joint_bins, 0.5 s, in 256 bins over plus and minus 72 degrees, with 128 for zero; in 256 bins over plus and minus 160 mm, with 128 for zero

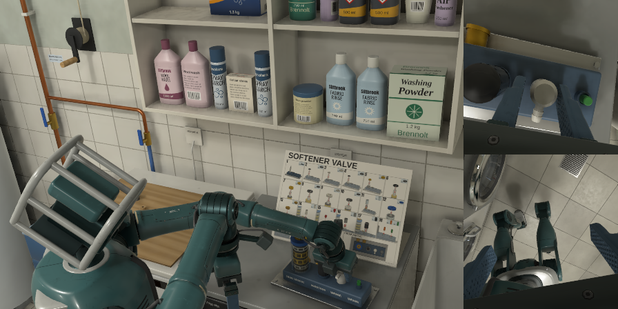R joints 152 43 -110 111 -41 98 -116, 311 -165 345, 0 0 -100, 0 -100 0, 110. L joints 92 4 -102 42 -105 81 83, 672 131 76, 29 29 -91, 69 -73 -1, 37. Torso joints 363. Base. Camera 212 -1007 1092, 14 88 -45, 98 -20 -9

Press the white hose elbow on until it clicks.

128 128 128 128 128 128 128 255 129 131 128 133 127 126 128 41 128 128 128 128
